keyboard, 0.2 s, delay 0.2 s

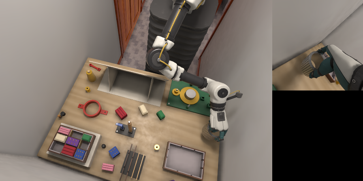R 393 825 182, 0 98 -18, 13 -17 -98, 81, tips 15 0 126, 24 98 127, 6 93 126, -10 42 56, -22 41 51. Base. Camera 953, 0 90 44, 100 1 0

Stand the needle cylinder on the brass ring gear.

> a7 r1 w45 k1 q1 j1 x16
